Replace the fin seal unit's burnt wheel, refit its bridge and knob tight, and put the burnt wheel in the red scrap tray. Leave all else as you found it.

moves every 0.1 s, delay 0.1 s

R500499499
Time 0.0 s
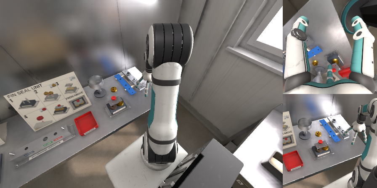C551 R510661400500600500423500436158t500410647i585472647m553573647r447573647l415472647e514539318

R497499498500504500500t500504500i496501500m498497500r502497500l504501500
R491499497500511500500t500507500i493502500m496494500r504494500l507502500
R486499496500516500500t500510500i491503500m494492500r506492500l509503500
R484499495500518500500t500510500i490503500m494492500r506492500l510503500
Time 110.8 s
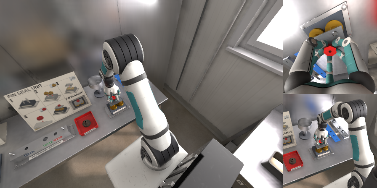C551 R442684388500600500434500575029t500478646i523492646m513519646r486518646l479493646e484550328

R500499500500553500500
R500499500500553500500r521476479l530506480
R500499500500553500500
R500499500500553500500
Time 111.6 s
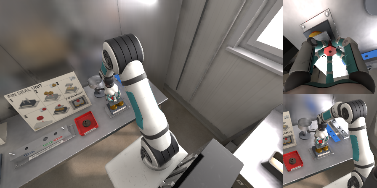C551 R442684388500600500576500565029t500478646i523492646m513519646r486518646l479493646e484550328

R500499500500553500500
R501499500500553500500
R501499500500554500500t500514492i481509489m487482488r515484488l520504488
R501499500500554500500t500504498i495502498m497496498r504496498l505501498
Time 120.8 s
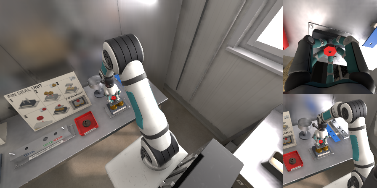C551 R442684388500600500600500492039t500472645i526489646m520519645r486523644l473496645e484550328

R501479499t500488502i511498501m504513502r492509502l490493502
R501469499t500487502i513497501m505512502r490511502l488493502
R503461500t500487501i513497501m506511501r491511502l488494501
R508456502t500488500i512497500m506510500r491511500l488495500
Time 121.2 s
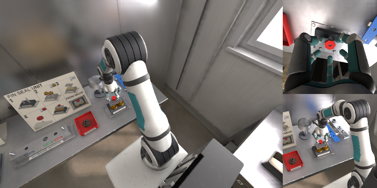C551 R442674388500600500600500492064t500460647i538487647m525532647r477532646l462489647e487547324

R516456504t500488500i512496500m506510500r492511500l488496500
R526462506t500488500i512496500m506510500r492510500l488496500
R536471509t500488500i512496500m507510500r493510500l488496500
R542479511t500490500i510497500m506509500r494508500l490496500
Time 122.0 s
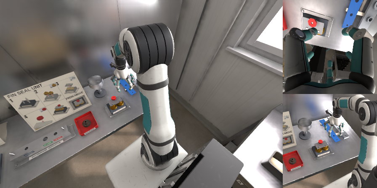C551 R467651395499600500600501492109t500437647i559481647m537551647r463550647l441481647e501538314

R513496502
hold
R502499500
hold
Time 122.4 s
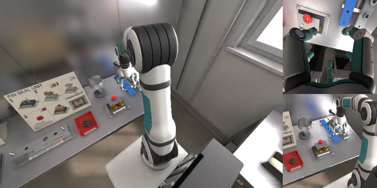C551 R471650396500600500600500492110t500437647i560481647m537551647r463551647l440481647e503538313

R501499499
hold
hold
hold
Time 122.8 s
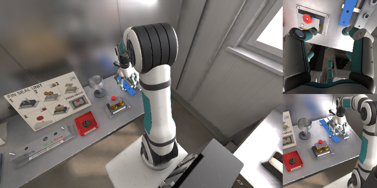C551 R471650396500600500600500492110t500437647i560481647m537551647r463551647l440481647e503538313

hold
hold
hold
hold
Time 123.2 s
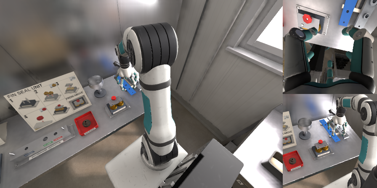C551 R471650396500600500600500492110t500437647i560481647m537551647r463551647l440481647e503538313

done
